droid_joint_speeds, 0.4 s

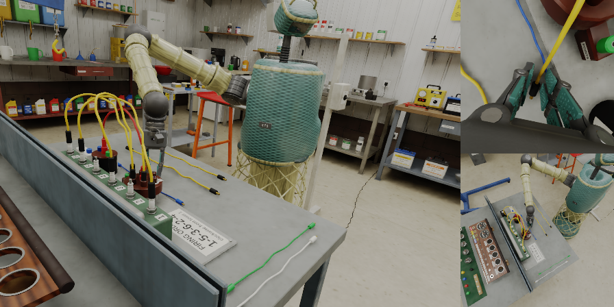R joints 125 45 44 112 -78 -53 24, 732 -217 34, 18 12 -98, 53 -85 -1, 23. Torso joints 531. Base. Camera 1486 366 467, -87 -36 -34, -41 91 11

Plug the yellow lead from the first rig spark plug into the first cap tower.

[-0.01, 0.00, -0.01, 0.00, -0.01, 0.01, 0.00, 1.00, 0.000, 0.000, 0.000, 0.000]
